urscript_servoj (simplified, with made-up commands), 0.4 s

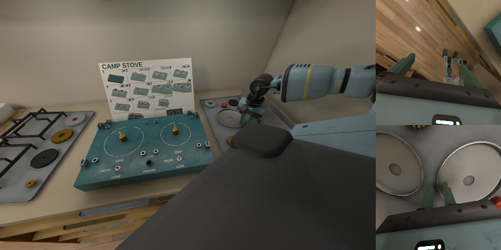R joints 64 104 -62 109 -86 68 -96, 315 -570 20, 0 1 -100, 97 24 0, 23. L joints 132 70 -82 122 -70 108 -124, 370 329 243, 0 0 -100, 0 -100 0, 110. Torso joints 440. Base. Head -41 46. Camera 156 -52 473, 53 -45 -72, -65 -76 0
right: servoj([1.1169, 1.8080, -1.0886, 1.9102, -1.5034, 1.1798, -1.6816])
right: rq_move(202)
left: servoj([2.3009, 1.2167, -1.4261, 2.1380, -1.2150, 1.8886, -2.1560])
left: rq_move(0)
set_torso([0.440])
set_base([0.000, 0.000, 0.0000])
set_head([-0.7070, 0.8013])

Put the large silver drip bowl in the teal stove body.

right: rq_move(255)
